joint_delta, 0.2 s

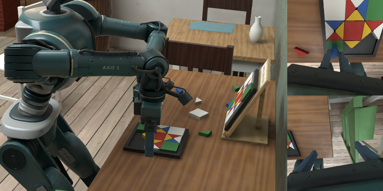R joints -14 112 16 106 110 -85 20, 386 -429 220, 0 0 -100, 0 -100 0, 110. L joints 80 19 -92 114 -101 89 73, 337 10 64, 0 0 -100, -39 -92 0, 24. Torso joints 361. Base. Camera 449 -1470 818, -7 91 -41, 100 9 2

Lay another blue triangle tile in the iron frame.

L485435502454487507634495 B500500500
